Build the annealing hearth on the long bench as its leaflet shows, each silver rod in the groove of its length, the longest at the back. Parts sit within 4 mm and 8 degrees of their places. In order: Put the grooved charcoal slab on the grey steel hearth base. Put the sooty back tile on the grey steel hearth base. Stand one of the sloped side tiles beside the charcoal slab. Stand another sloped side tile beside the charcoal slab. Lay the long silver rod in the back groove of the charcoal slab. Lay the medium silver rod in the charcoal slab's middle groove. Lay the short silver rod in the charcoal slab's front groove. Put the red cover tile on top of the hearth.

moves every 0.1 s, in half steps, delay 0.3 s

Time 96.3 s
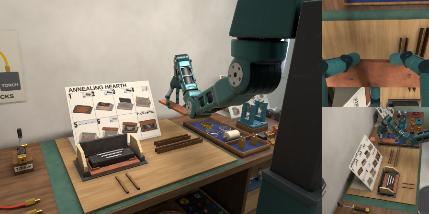C518 R524583539500600501500501400064t500463651i530517651m458524653e538569473

R485398464522520496500
R466422465525534484500
R451444454523548478500
R443458440519556476500
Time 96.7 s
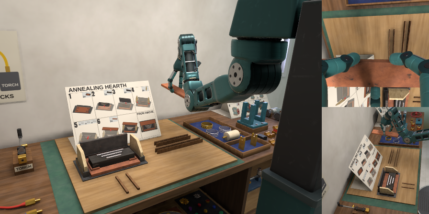C518 R524561531499599510493510401064t500463651i530517651m458524653e534562476

R437470432521562484500
R430480433524562495500
R421488434531560502500
R414494435538554507500
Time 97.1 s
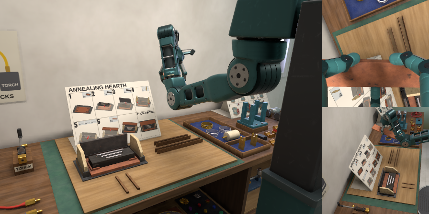C518 R514552521519596522461528412063t500463651i530517651m458524653e514560467

R405496433546546511500
R400494437549536516500
R396484458545524516500
R399476488534514515500
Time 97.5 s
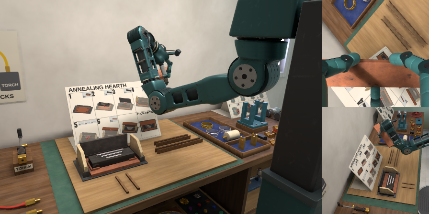C518 R497550509526589537431544443063t500463651i530517651m458524653e499561453

R409474525
R423482550498500501500
R431486564489498506500
R429492568490498530500
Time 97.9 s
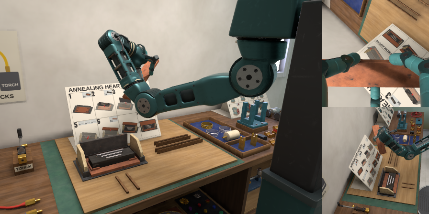C518 R476547505525580555421549464063t500463651i530517651m458524653e489555443

R426496568494502555500
R430496557495508566500
R434496539490514567500
R433498517486522565500
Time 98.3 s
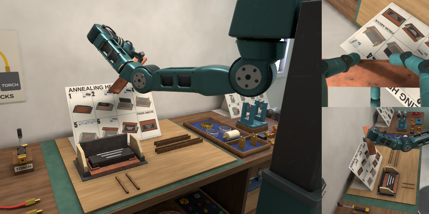C518 R461546519511586550414533462063t500463651i530517651m458525653e488533450

R434500499484528562500
R445498486484532555500e515410504
R458498481482534549500e517430502
R466498478479538548500e515448506
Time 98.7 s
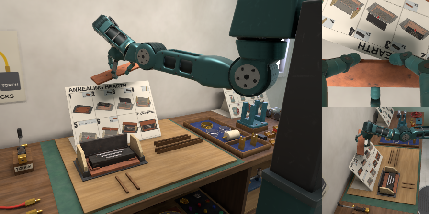C518 R445547523477586545404486478063t500463651i530517651m458524653e491515455

R467500482478540547500e515480506
R477498490484528532500e509490506
R489498496494512515500
hold
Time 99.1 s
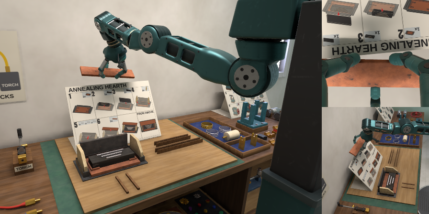C518 R438547519463583542410457504063t500463651i530517651m458524653e494505455

hold
R503496500
hold
hold
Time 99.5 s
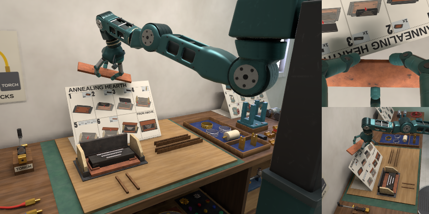C518 R436547519460582542413452510063t500463651i530517651m458524653e494505455

hold
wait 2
R502496499
hold
hold
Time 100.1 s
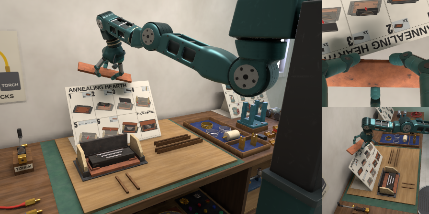C518 R436547519460582542413452510063t500463651i530517651m458524653e494504455

hold
R492498499499514508500e494538502
R483498498499526518500
R478500497495538526500
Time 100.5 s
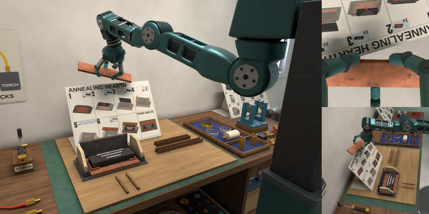C518 R436547519460582542413452510063t500463651i530517651m458524653e495503455

R475500496493546530500
R478500491488554531500
R483502488486556531500
R486504485482558529500
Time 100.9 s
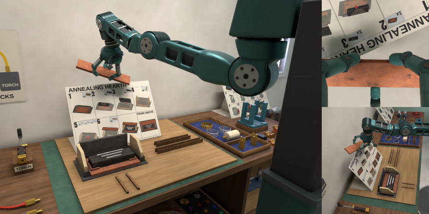C518 R433547519458577548424442528063t500463651i530517651m458524653e493511456

R488510481479558526500
R492510476477558522500
R497512470476558521500
R500514463473558518500
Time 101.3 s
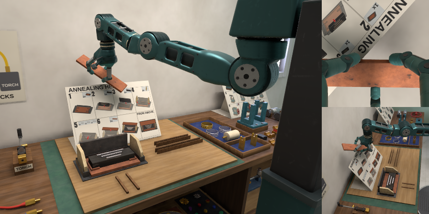C518 R429548517464574556455433559063t500463651i530517651m458525653e492510455

R502518456470556513500
R504516452470558510500
R507518450474560505500
R508520447479562498500
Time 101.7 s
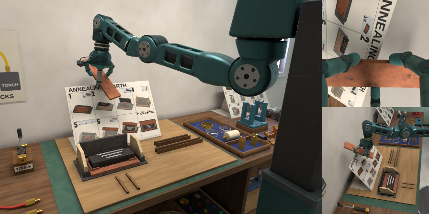C518 R429552510477580555493443582063t500463651i529517651m458525653e491515454

R509522448482564496500
R510528450483564498500
R511532454483564500500
R512536459480564503500
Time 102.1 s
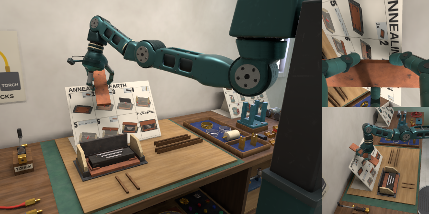C518 R430556500496589546531458585063t500463651i529517651m457525653e488519452

R512542463478564507500
R515552466477562510500
R517558470477560512500
R524570469475560516500
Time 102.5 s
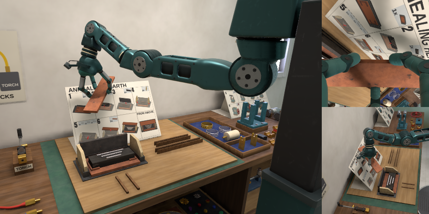C518 R432563490513594531567469568063t500463651i529517651m457525653e488530450

R530578467474558519500
R535590464479554518500
R537594460483548518500
R533588458492538513500
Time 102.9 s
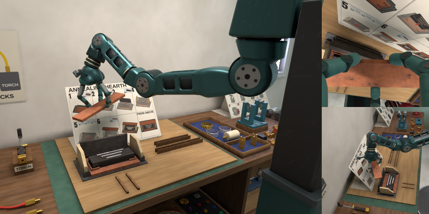C518 R436577483512599509592486537063t500463651i529517651m457525653e494553451

R524572462500526507500
R512544473501514502500
hold
hold
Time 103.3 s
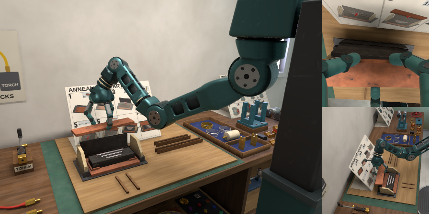C518 R442595475501600498600499507063t500463651i530517651m457525653e504577443

hold
hold
hold
R503500500
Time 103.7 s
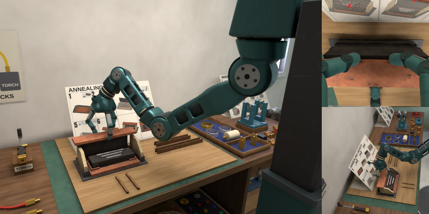C518 R443600472501600498600499503063t500463651i530517651m457525653e505579442

R504502502
R504506505497500500500
R501506502
R500508500
R502510499
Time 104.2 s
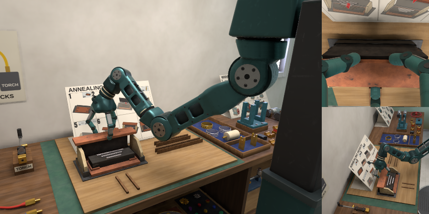C518 R444600473501600498600499503063t500463651i530517651m457525653e505579442

R500508500
R500504500
hold
R502500499
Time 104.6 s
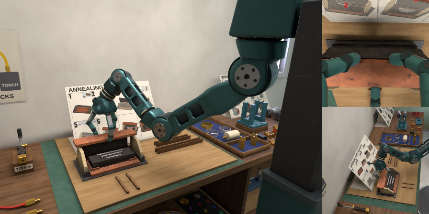C518 R444602473501600497600499503063t500463651i530517651m457525653e506580442

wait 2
Rt500505498i487492495m525486493
Rt500495501i499500500m513493498
Rt500484502i514508502m499501500
R500500500t500481502i519511502m494504500
Rt500483501i519511501m493504500
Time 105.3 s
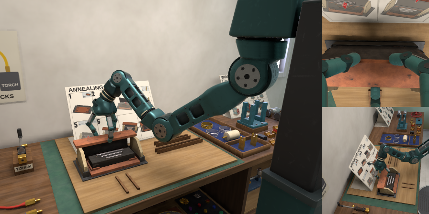C518 R444603473501600497600499503063t500463651i530517651m457525653e506580442

Rt500493500i510506500
Rt500499500i503502500
hold
Rm500500499
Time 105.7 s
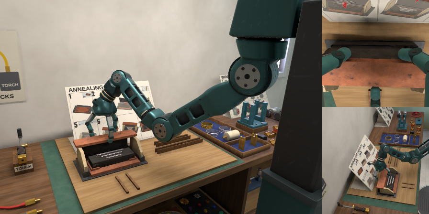C518 R444603473501600497600499503095t500443653i548528653m452528653e506580442

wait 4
R500502500
hold
hold
hold
R500492500
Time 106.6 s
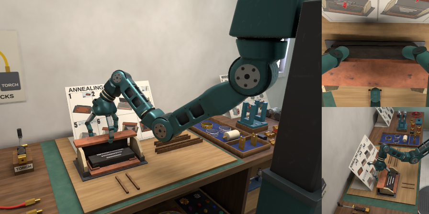C518 R444603473501600497600499503097t500443653i550529653m451528652e506580442

R500482500
R500470500
R500462500
R500446500
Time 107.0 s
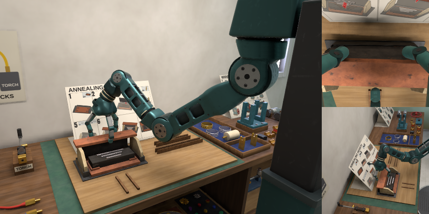C518 R444602473501600497600499503097t500443653i550529653m451528652e506579442

R500432500
R500426500
R500428500
R500436500
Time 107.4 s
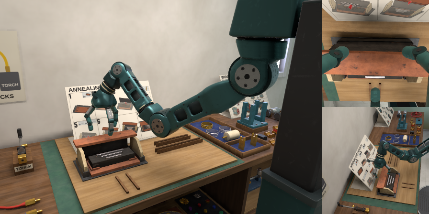C518 R444591473501600497600499503097t500443653i550529653m451528652e503574444

R500448500
R500470500
hold
hold
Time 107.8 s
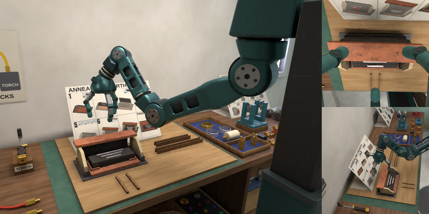C518 R444578473501600497600499503097t500443653i550529653m451528652e499567447

hold
hold
hold
hold
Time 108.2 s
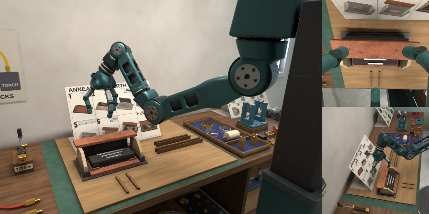C518 R444577473501600497600499503097t500443653i550529653m451528652e498566448

hold
hold
hold
hold
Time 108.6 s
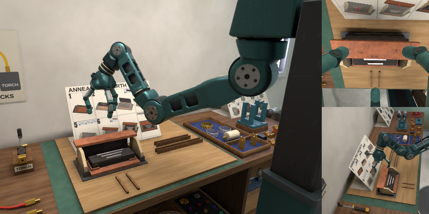C518 R444577473501600497600499503097t500443653i550529653m451528652e498566448

hold
hold
hold
hold
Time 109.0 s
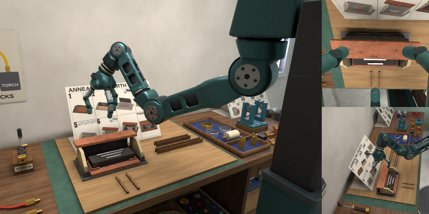C518 R444577473501600497600499503097t500443653i550529653m451528652e498566448

done
